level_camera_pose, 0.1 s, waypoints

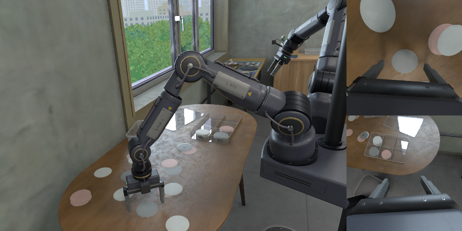R 550 334 1434, -50 86 9, 18 0 98, 88. L -138 620 720, 0 100 0, 95 0 30, 110. Base. Camera 1398, -2 37 93, 100 6 0
R637583609450586509518500598088 L466655430500600500595500530110 B500500500

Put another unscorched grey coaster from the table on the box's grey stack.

L466659430
